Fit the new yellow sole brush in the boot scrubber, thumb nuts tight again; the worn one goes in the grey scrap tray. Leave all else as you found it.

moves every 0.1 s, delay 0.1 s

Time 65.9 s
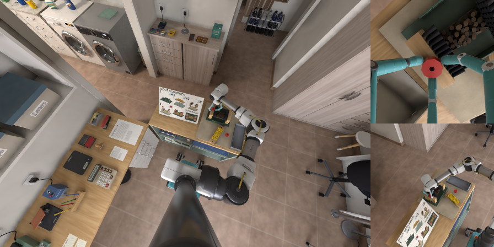C569 R571769392500600500500500400036t500476698i521512699m479512698e607676310

R498499499500577500500i502501500e498506499
R499499499500578500500t500498500i502501500m499501500
R499499499500579500500t500498501i502501500m498501500
R499499499500580500500t500498501e498507499
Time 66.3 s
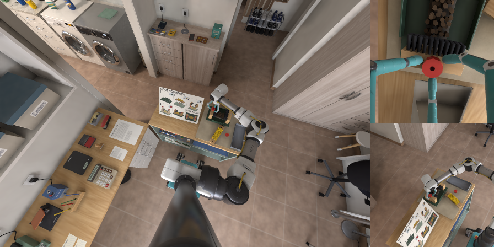C569 R571769392500600500430500429039t500474698i523513699m478513699e607678309

R499499499500580500500m499501501
R499498500500580500500
R498499499500579501500t500499500e499508498
R498499499500579501500
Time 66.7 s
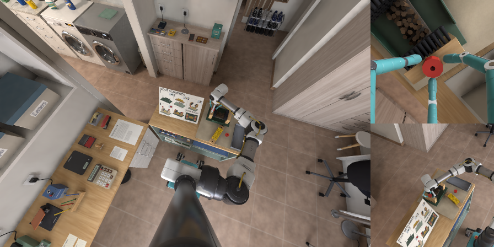C569 R571769392500600500400500504043t500472699i524514699m476514699e607680309

R499499499501579500500
R499499499500580500500e498509498
R499499499500580500500
R498499499500580500500
